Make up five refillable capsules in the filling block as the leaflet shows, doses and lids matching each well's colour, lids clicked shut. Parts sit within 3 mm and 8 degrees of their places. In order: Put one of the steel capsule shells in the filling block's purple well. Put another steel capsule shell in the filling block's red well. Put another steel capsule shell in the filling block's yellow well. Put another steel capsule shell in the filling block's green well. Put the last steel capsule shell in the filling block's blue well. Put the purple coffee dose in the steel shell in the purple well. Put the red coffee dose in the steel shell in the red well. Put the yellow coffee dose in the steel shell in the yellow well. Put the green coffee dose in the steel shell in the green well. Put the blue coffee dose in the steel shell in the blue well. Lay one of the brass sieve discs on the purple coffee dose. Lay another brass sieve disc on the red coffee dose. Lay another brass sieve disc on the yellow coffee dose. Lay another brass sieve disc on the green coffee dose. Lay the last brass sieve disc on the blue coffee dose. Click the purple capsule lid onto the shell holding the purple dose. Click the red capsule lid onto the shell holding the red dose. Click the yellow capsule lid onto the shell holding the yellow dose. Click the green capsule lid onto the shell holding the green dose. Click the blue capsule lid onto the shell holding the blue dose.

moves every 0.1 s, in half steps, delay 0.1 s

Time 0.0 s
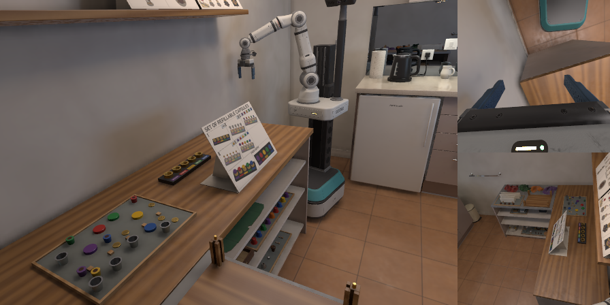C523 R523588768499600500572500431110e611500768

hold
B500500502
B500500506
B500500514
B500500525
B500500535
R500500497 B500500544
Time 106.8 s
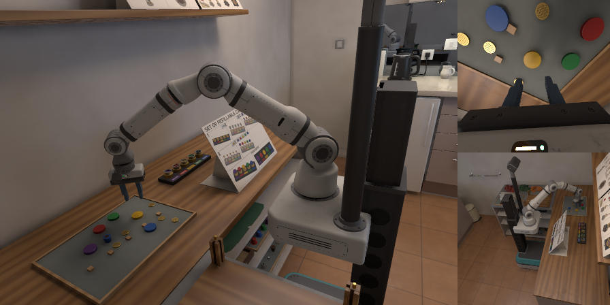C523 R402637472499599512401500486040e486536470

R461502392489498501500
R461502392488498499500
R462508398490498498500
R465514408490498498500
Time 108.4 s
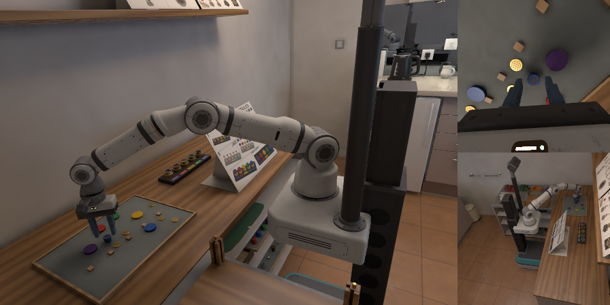C523 R389647437500600499401500484040e475558455

R500514500
hold
hold
hold
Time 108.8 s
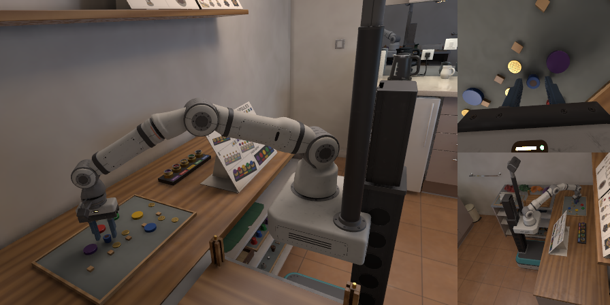C523 R389649437500600499401500484040e475560455

R502500499500500500480
hold
hold
hold
hold
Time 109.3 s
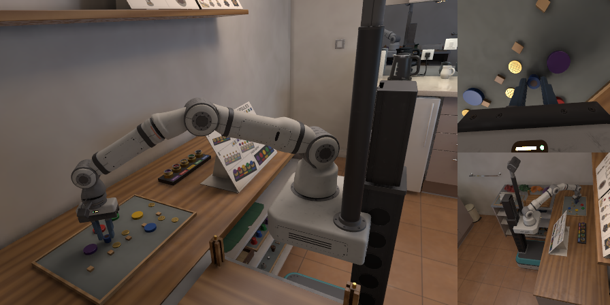C523 R389649437500600499401500484025e475559455

R501500502500500500494
R501488502
R500468500
R503440505
R506416517
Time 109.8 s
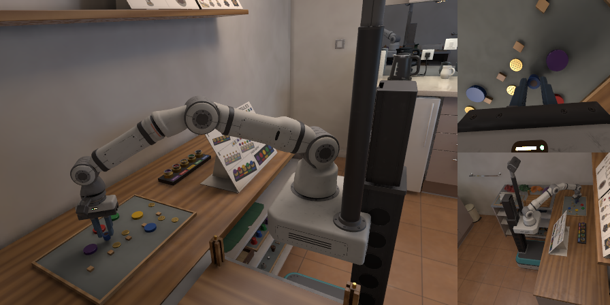C523 R389646438500600499401500484023e475558455

R516414541
R530434572
R540462597
R544482610
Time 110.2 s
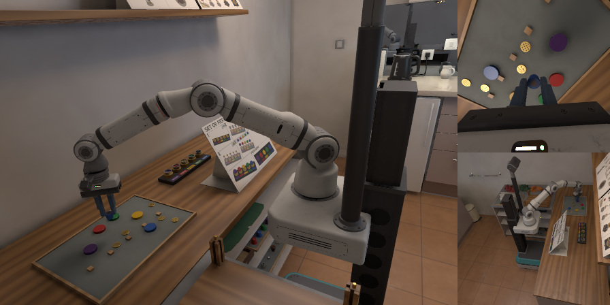C523 R393631448500600499401499484023e480547459

R545494612
R546500613502498499500
R544500614
R544500614
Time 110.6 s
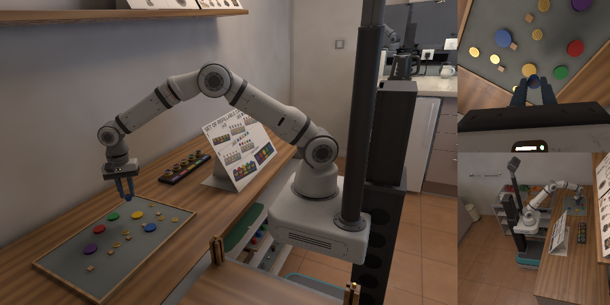C523 R402630470500600500401500483023e487536470

R545498612
R545498612
R545498612
R546500613
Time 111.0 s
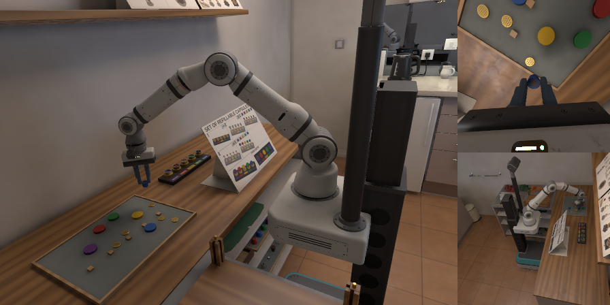C523 R410630493500600500402500483023e492530481

R546500613
R545500612
R545500612
R545500612500498500500
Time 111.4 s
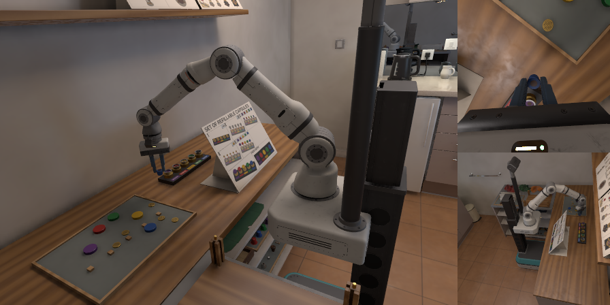C523 R420630515500600500402500483023e497527491

R546500613
R543500613
R543500613
R543500613
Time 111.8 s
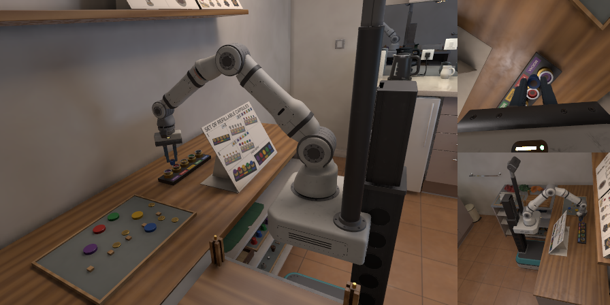C523 R428630538500600499402499482023e502526502

R546500613
R546500613
R545500612
R545500612
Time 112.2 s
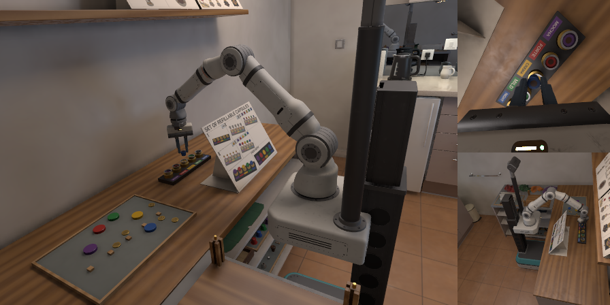C523 R437630561500600499402500482023e505528513

R544502610
R541506605
R533512588
R524518562
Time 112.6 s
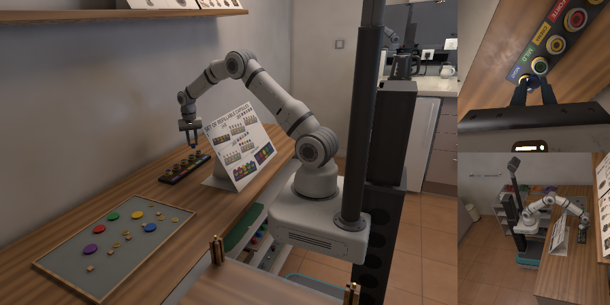C523 R446631582500600499402500482023e508533524

R514518536
R505510515
hold
hold
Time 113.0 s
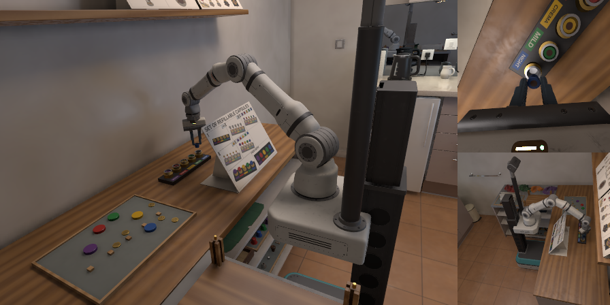C523 R448634589500600500402500482023e509537529

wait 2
R502514499
R504528498
R504536498
R504532498
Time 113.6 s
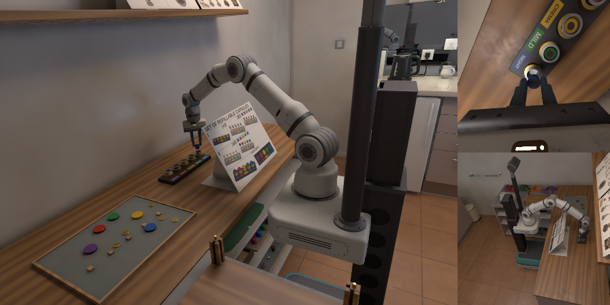C523 R449637589500600500402500482023e508538530

R502524499
R502520499
R500512500
R500508500500498500510
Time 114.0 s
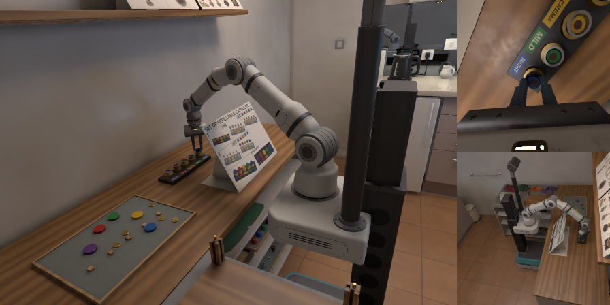C523 R449642589500600500402500482023e507540531

R500504500500498500507
hold
hold
R500496500
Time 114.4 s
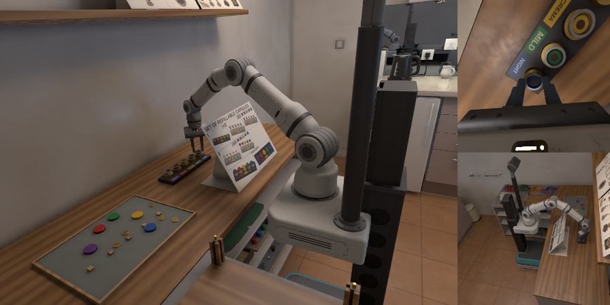C523 R449643589500600500402500481032e507541531

R501480497
R497466490
R488468463500504500500
R477482433500508500508
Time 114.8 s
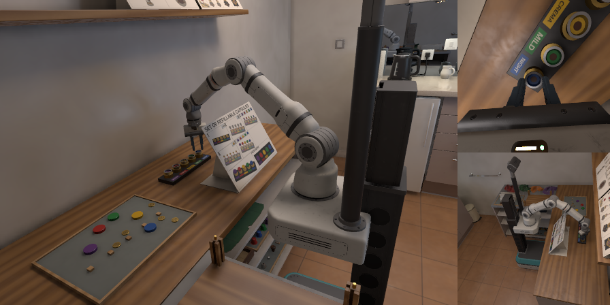C523 R449640588500600500402500481030e508539530

R466492405500512500500
R461496392500514500500
R460498386500516500500
R460498386500516500500
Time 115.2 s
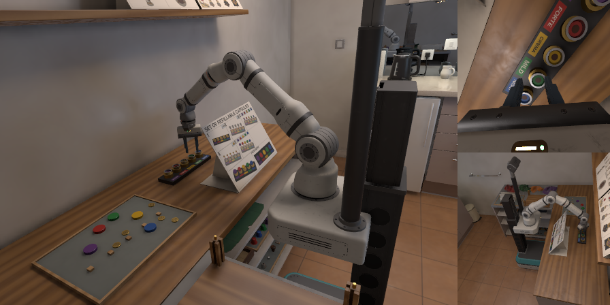C523 R443638571500600500401500488038e506533521

R462498385500516500500
R460498386498516501500
R460500386498516501500
R459498387500516500500
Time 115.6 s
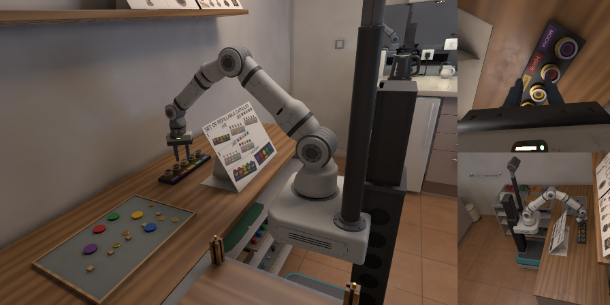C523 R435637548500600500400500500038e503529509

R460500386500516500500
R460498386500516500500
R461500387498516501500
R460498386498516501500
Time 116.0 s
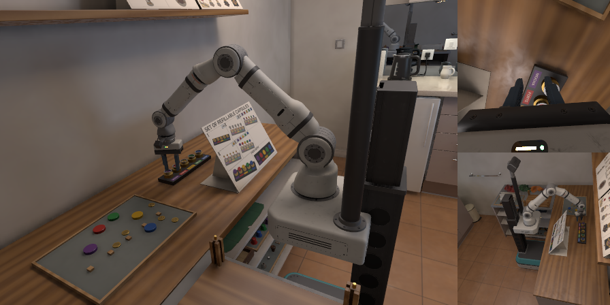C523 R427637526500600501401500511038e499527498

R460500386498516501500
R461502387500516500500
R464508393500516500500
R467514403500516500500
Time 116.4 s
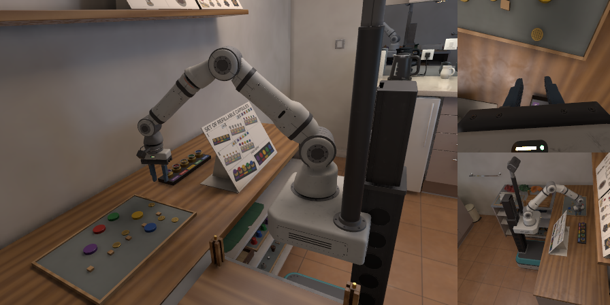C523 R419637503500600500402499522038e495528487

R475522428498514501500
R483524453498510501500
R492518479
hold
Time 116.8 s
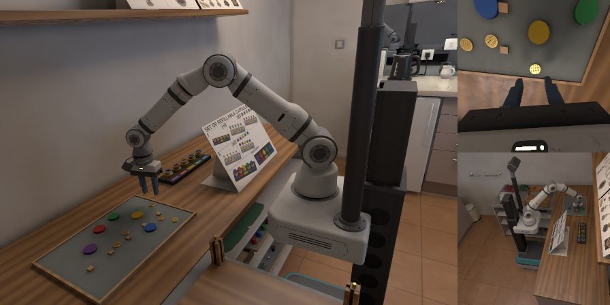C523 R414641487500600500405500531038e491531480

R500500500
hold
hold
R498502501500508500500
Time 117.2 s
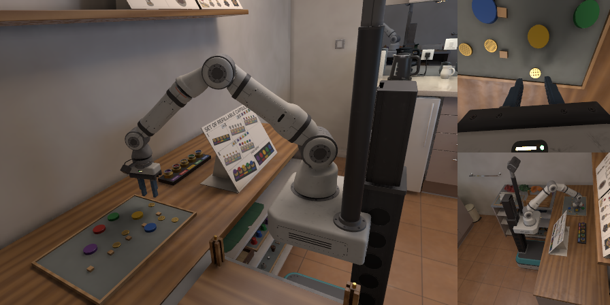C523 R413642486499600500405500532038e490532480

R496506502500516500500
R496508502500522500500
R496510500500520500500
R497522499500514500500
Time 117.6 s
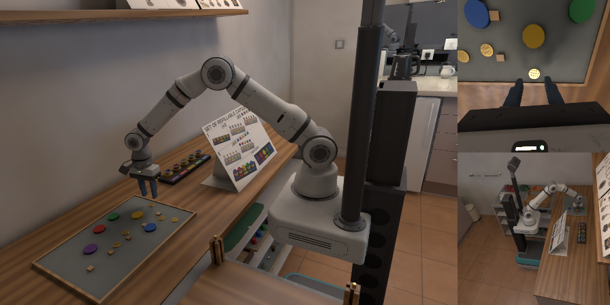C523 R413644487499600500409500542038e490533480

R498536501
R500540500
R500534500
R502526499
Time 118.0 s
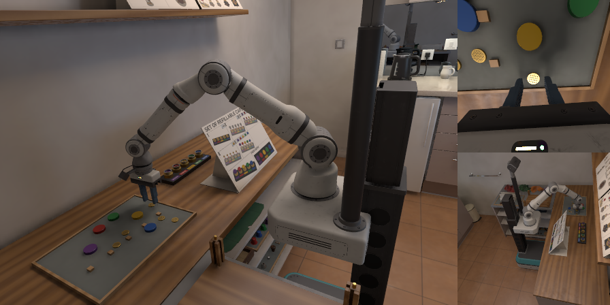C523 R412650487500600500411500546038e487536480

R500518500
hold
R500502500
hold
